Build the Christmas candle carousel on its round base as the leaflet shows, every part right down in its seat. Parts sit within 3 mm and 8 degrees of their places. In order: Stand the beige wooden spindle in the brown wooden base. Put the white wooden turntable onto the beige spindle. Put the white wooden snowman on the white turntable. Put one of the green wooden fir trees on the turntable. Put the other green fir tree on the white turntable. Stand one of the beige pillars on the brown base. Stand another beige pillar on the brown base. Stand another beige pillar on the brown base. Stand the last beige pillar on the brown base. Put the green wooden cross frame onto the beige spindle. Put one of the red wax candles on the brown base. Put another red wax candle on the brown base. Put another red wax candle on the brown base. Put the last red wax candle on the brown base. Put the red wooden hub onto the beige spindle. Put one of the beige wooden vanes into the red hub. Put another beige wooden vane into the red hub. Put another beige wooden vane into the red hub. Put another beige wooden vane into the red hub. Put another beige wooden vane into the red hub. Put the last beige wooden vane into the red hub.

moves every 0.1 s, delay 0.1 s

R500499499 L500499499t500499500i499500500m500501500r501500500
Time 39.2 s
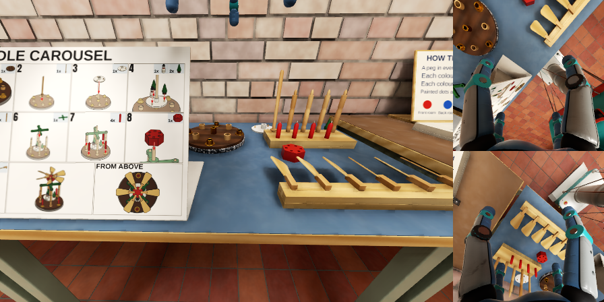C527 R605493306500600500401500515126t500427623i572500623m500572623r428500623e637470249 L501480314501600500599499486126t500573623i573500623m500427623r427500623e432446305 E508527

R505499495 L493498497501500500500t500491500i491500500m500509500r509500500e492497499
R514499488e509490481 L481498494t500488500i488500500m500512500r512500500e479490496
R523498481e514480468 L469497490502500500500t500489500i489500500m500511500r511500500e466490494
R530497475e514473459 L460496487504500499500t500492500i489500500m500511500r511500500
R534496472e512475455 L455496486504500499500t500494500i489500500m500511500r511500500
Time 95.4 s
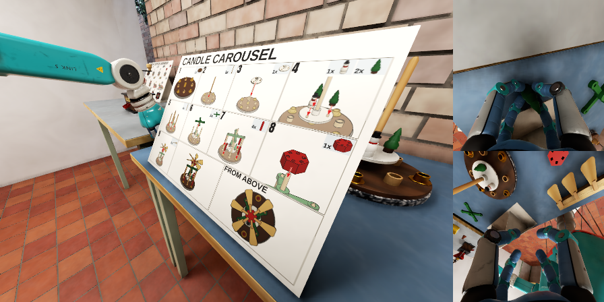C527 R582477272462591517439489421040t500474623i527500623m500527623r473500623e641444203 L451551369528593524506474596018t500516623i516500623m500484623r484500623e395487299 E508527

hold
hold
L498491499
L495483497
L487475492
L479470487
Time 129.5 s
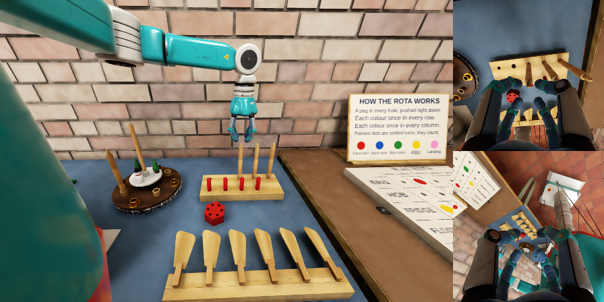C528 R592478212480591537404489475040t500474623i527500623m500527623r473500623e597446123 L512548366500600500576500565032t500523623i523500623m500477623r478500623e443486349 E546528

L500522499
L499523500i499500500m500499500
L500522500500500499500t500496499i493500498m500505499r506500498
L500519499t500499500i499500500m500501500r501500500
L500510500t500495498i492500497m500507497r508500497
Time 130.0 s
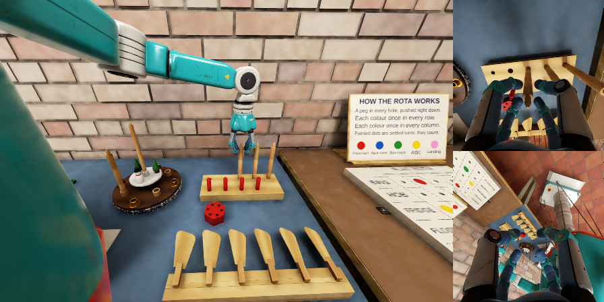C528 R592478212480591537404489475040t500474623i527500623m500527623r473500623e597446123 L513561366500600500576500565029t500521622i520500623m500479622r480500622e444491348 E546528

L499502500t500501501i503500501m500499501r498500501
L499499499i503500501
Lt500499502i499500502m500500502r500500502
Lt500496501m500503501r503500501
Lt500495500i495500500m500505500r504500500
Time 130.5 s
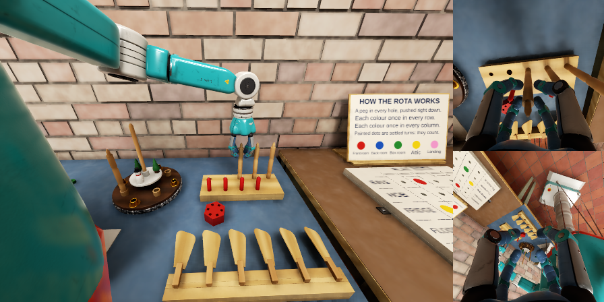C528 R592478212480591537404489475040t500474623i527500623m500527623r473500623e597446123 L513563366500600500576500565026t500520624i519500624m500480623r480500623e445493348 E546528

Lt500494500i494500500m500505500r505500500
Lt500494500i494500500m500506500r505500500
Lt500494500i494500500m500505500r505500500
Lt500494500i493500500m500506500r506500500
Lt500496498i494500497m500505498r505500498
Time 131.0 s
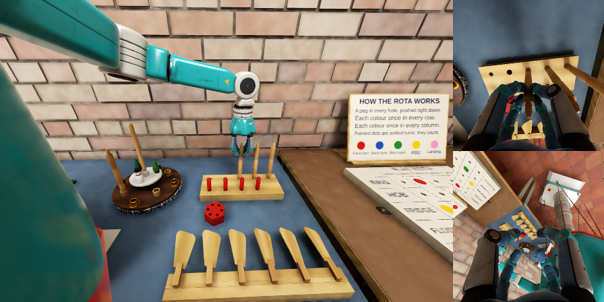C528 R592478212480591537404489475040t500474623i527500623m500527623r473500623e597446123 L513562366500600500576500565013t500512624i513500624m500486624r486500624e445493348 E546528

Lt500490493i484500490m500516491r515500491
Lt500483489i476500483m500524484r523500484
Lt500482488i474500481m500526481r526500482
Li475500483m500526482r525500483
Li476500483
Lm500525483
hold
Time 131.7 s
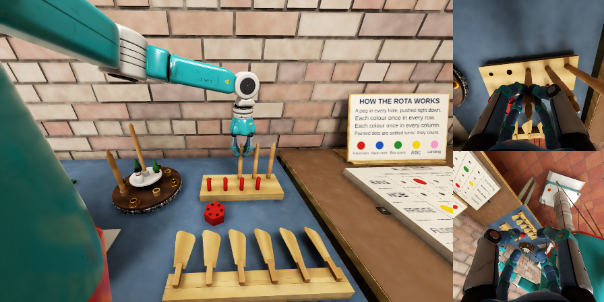C528 R592478212480591537404489475040t500474623i527500623m500527623r473500623e597446123 L513563366500600500576500565009t500510623i510500623m500487623r487500623e445493348 E546528

L500497500
L500487500
L498478500
L492479500
L484484501
L470489504
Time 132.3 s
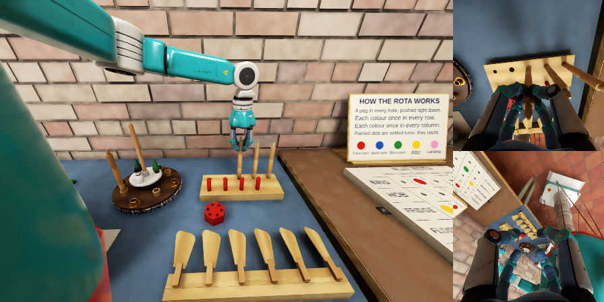C528 R592478212480591537404489475040t500474623i527500623m500527623r473500623e597446123 L511556366500600501576499565009t500510623i510500623m500487623r487500623e442489348 E546528

L456491506
L449492506
L448491507500501500500
L449491508
L449491509
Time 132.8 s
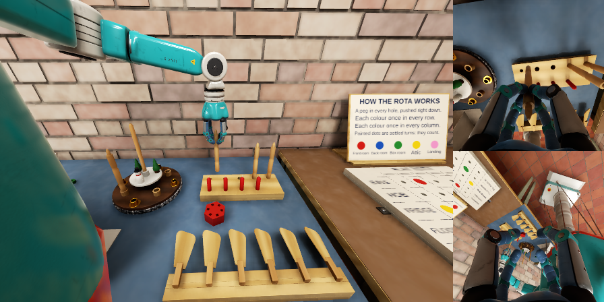C528 R592478212480591537404489475040t500474623i527500623m500527623r473500623e598446123 L489551369500600501576499565009t500510623i510500623m500487623r487500623e422481346 E546528

L449490509499501500500
L448489509
L449489509500501500500
L449490508
L448492507
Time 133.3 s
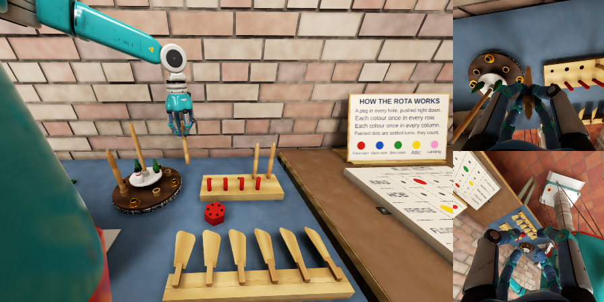C528 R592478212480591537404489475040t500474623i527500623m500527623r473500623e598446123 L460546374500600501577499563009t500510623i510500623m500487623r487500623e403467337 E546528

L448494505500501501500
L448498501
L448502497500501500500t500484490i477499484m499526482r525499483
L449507493
L454511490
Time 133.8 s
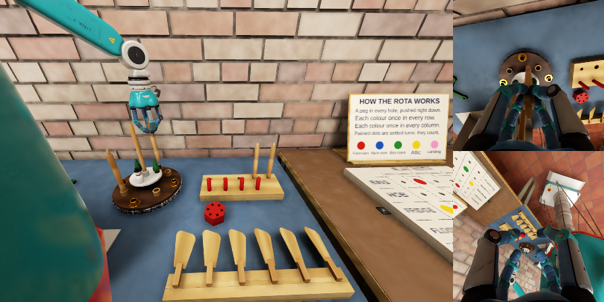C528 R592478212480591537404489475040t500474623i527500623m500527623r473500623e597446123 L432544376500600501579500562009t500510623i510500623m500487623r487500623e394452327 E546528

L467514491i477499484m499526482r525499483
L481513494i477499484m499526482r525499482
L492508497i477499484m499526482r525499482
L498503498i477499484m499526482r525499483
Li477499484m499526482r525499483
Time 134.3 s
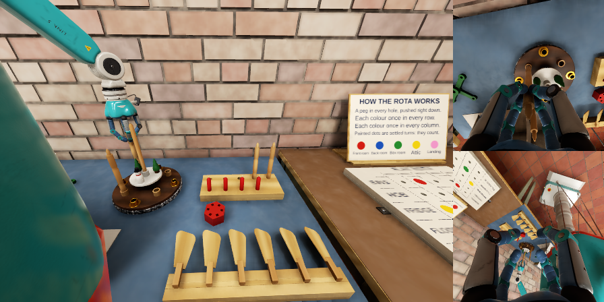C528 R592478212480591537404489475040t500474623i527500623m500527623r473500623e598446123 L416551372500600501579500562009t500510623i510500623m500487623r487500623e393449324 E546528

Li477499484m499526482r525499483
L500499500i477499484m499526482r525499483
Li477499484m499526482r525499483
Li477499484m498526482r525499483
Li477499484m498526482r525499483
L500499500i477499484m498526482r525499483
L500501501499500500500i477499484m498526482r525499483
L500503501498500500500i477499484m498526482r525499483
